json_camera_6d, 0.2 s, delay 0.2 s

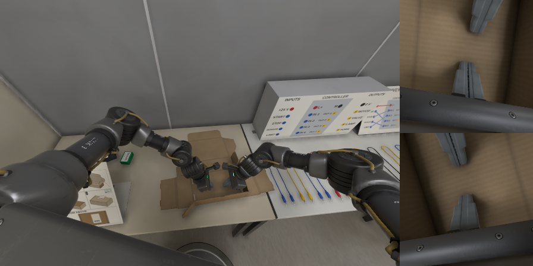R 128 259 769, -43 62 66, -7 -75 66, 0. L 55 261 767, 42 58 70, 7 74 -66, 0. Base. Camera 1543, 0 -67 -74
{"right": {"position": [0.128, 0.259, 0.769], "rotation": [-0.900, -0.235, -0.366, -0.071, -0.751, 0.657], "gripper": 0.000}, "left": {"position": [0.055, 0.261, 0.767], "rotation": [0.906, -0.327, -0.268, 0.073, 0.745, -0.664], "gripper": 0.000}, "base": [0.000, 0.000, 0.000]}

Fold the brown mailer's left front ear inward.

{"right": {"position": [0.127, 0.248, 0.758], "rotation": [-0.900, -0.236, -0.366, -0.071, -0.750, 0.658], "gripper": 0.000}, "left": {"position": [0.019, 0.227, 0.696], "rotation": [0.974, -0.211, -0.084, 0.112, 0.767, -0.632], "gripper": 0.008}, "base": [0.000, 0.000, 0.000]}
